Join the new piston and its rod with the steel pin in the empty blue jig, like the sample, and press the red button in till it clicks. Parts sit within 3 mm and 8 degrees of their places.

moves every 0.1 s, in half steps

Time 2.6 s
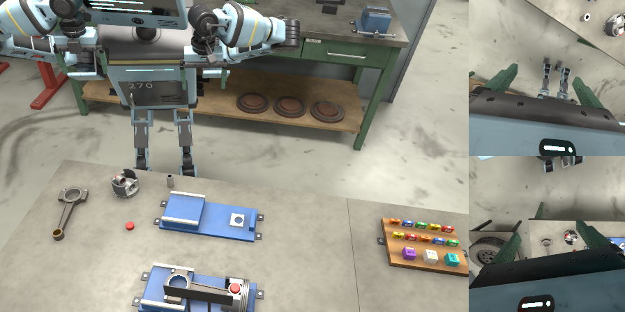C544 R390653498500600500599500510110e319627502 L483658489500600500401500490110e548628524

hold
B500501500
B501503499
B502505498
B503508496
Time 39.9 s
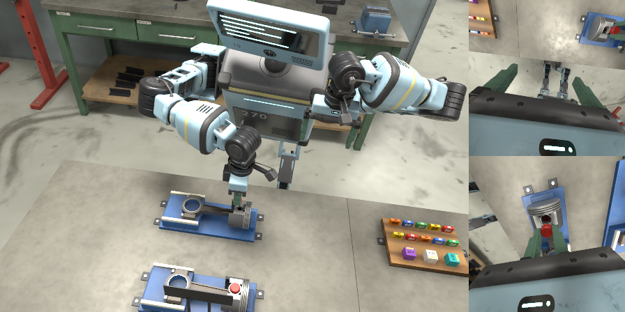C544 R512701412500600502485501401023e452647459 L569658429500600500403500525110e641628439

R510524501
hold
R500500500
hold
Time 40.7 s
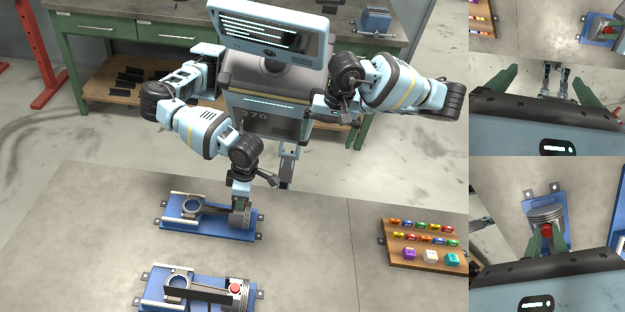C544 R513705412500600502485502401023e453649458 L568658429500600500403500525110e641628439

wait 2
R500500500
hold
R502502501
R502504501
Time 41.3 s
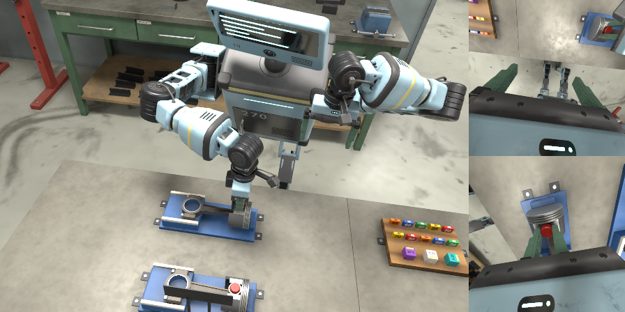C544 R513706412500600502485502401023e453650458 L568658429500600500403500525110e641628439

R500508500
R500508500
R500510500
R500514500
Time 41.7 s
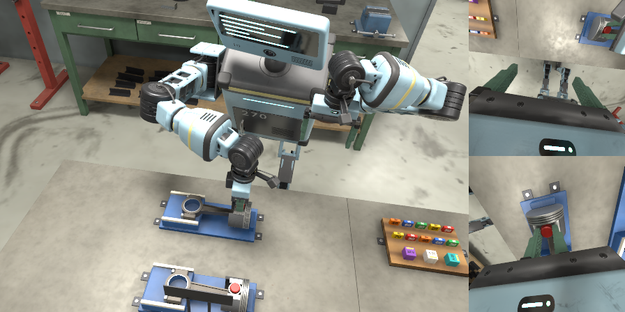C544 R514707412500600501485501401023e453650458 L568658429500600500403500525110e641628439

R500516500
R500518500
R500520500
R500518500
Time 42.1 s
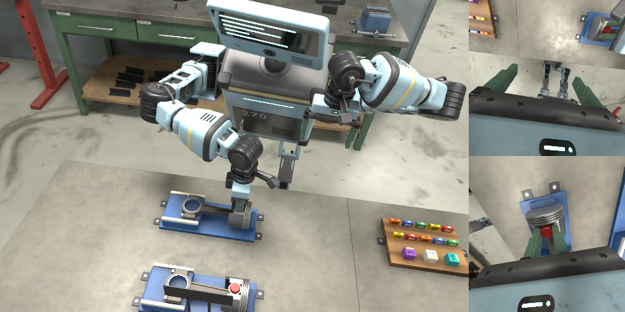C544 R513707412500600501485501401023e452650458 L568658429500600500403500525110e641628439

R500512500
R500506500
hold
R500504500501500498514
hold
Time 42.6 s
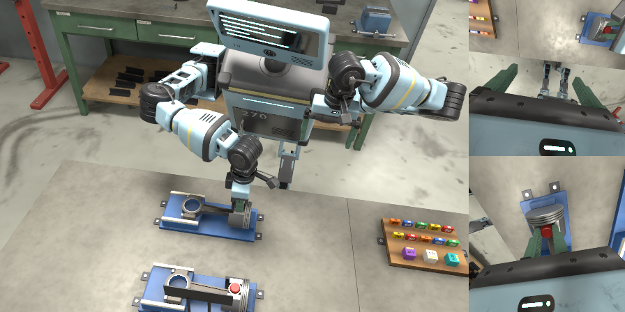C544 R513707412500600501485501401023e452651458 L568658429500600500403500525110e641628439

hold
hold
R502500501
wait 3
R500484500
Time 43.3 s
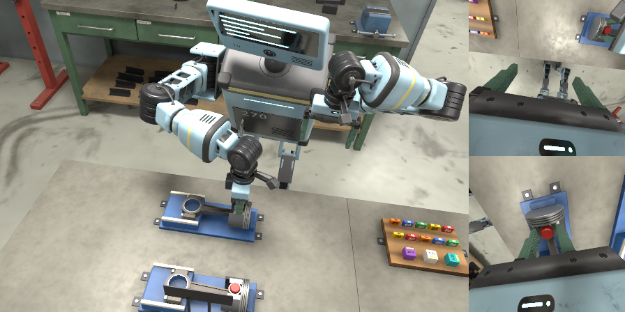C544 R514708412501600501485502401037e452651458 L568658429500600500403500525110e641628439

R500470500500500500464e503478505
R500476500
R500492500
hold
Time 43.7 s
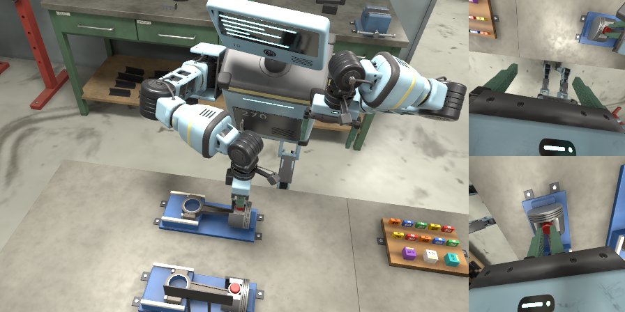C544 R514704412501600501485501401014e452648458 L568658429500600500403500525110e641628439

hold
hold
hold
R500508500
R500516500
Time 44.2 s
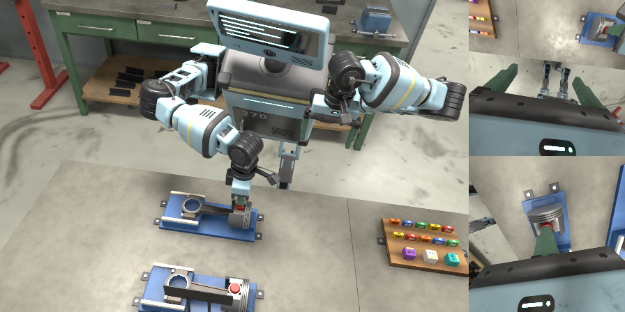C544 R514704412501600501485502401000e452648458 L568658429500600500403500525110e641628439

R498518499
R498520499
R498528499
R498534499
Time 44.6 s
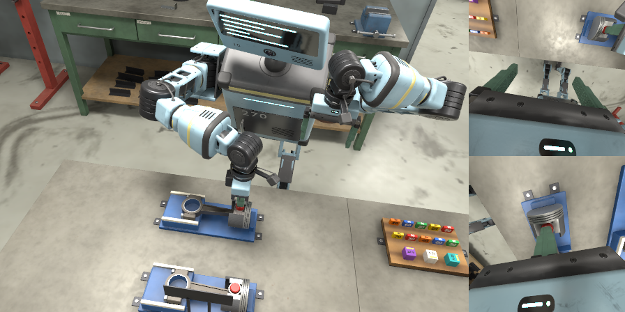C544 R514705412502600500485501401000e452649458 L568658430500600500403500525110e641628439

R498536499
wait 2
R496536501
R494536500
hold
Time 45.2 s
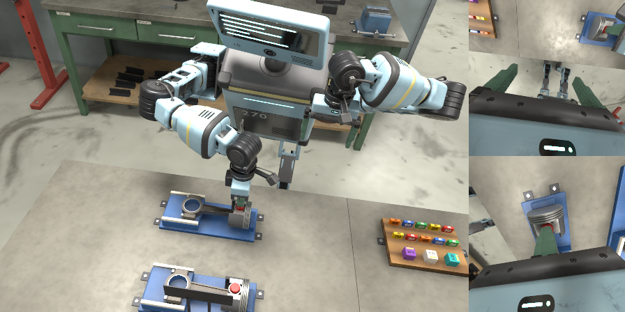C544 R514705412502600500485500401000e451649458 L569658430500600500403500525110e641628439

hold
R489536501
R487536502
R487528500503500505500
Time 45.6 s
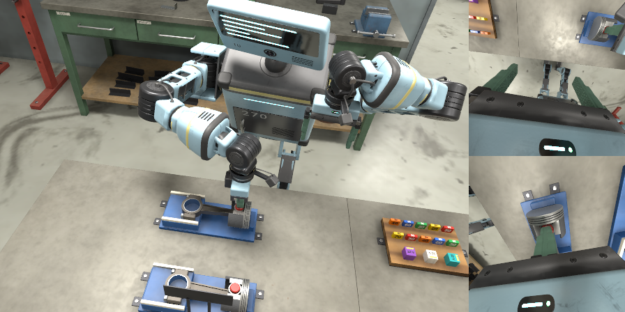C544 R513706412502600500485501401000e451650458 L569658429500600500403500525110e641628439

hold
hold
hold
R489504501
R489482501503500503510
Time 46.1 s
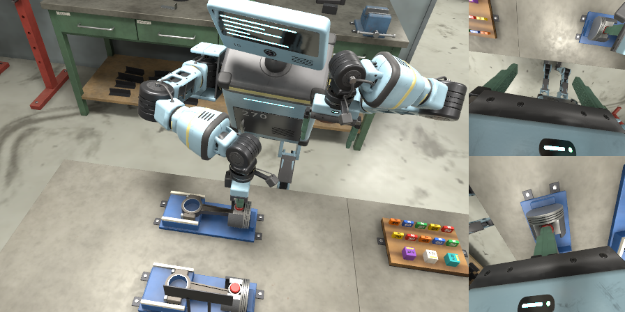C544 R513706413501600501485501401000e451650458 L569658429500600500403500525110e641628439

R495456503
R503440511499500502539
R507430525
R508426536500500500540
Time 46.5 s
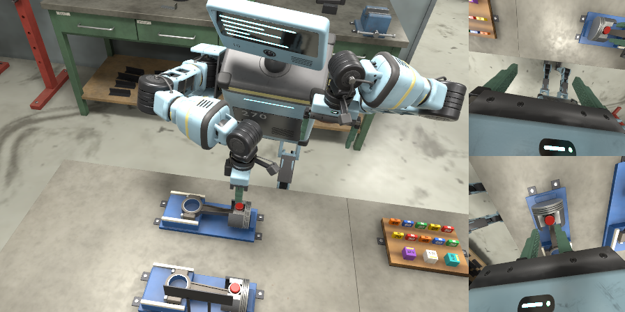C544 R513695415500600501485501401039e451644460 L568658429500600500403500525110e641628439

R507424540500500500529e496454520
R507426540500500500527e498454520
R507444531
R504462520
